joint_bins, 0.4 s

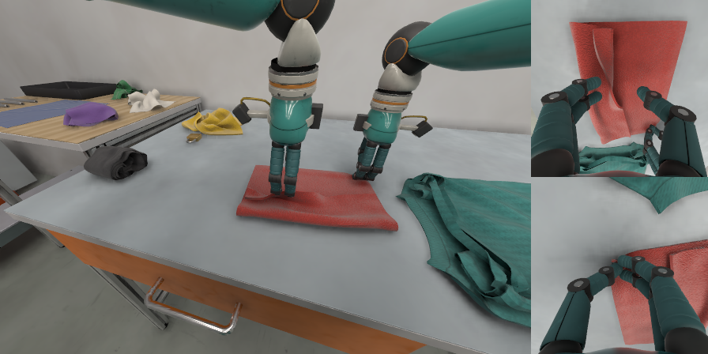R joints 80 27 -70 51 80 -80 -141, 583 -112 175, 0 1 -100, -100 0 0, 0, tips 0 -4 145, 12 6 145, -12 7 146. L joints 85 38 -80 97 -105 77 79, 465 49 221, 14 -1 -99, 99 1 14, 50, tips 0 34 146, 12 -33 147, -12 -33 147. Torso joints 482. Base. Head 14 35. Camera 193 22 410, 79 20 -58, 25 -97 0

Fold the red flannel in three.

128 128 128 128 128 128 128 0 128 128 128 128 128 128 128 128 128 125 119 125 121 123 125 131 101 128 128 128 128 128 128 128 128 128 128 128 128 128 128 128
